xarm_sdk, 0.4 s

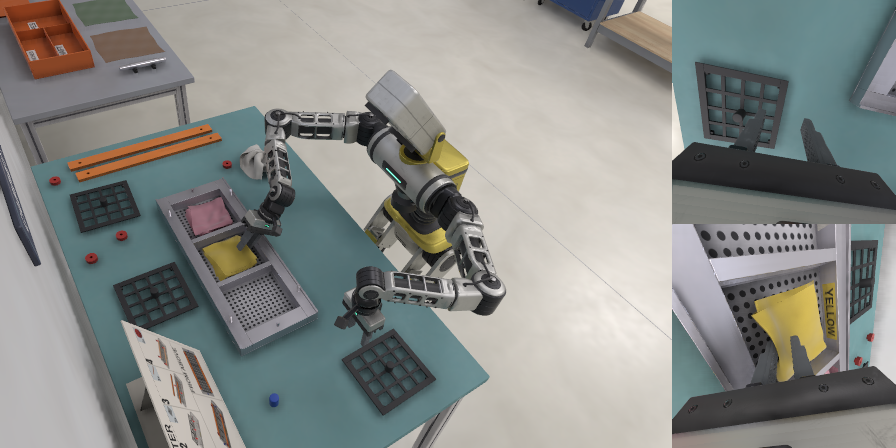R 559 -114 37, 62 0 -79, 79 0 62, 20. L 458 344 122, 0 0 -100, 1 -100 0, 50. Base. Camera 975 845 1267, -43 -54 -73, -84 54 9
right.set_servo_cartesian([559.4, -114.4, 37.3, 141.8, 0.0, 90.2])
right.set_gripper_position(152)
left.set_servo_cartesian([458.4, 343.7, 122.3, -179.9, -0.2, 0.5])
left.set_gripper_position(386)
base.move(0.0, 0.0, 0.0)

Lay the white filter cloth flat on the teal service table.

right.set_servo_cartesian([547.8, -114.2, 52.1, 142.7, 0.0, 90.2])
right.set_gripper_position(173)
base.move(-0.1, 0.0, 0.0)
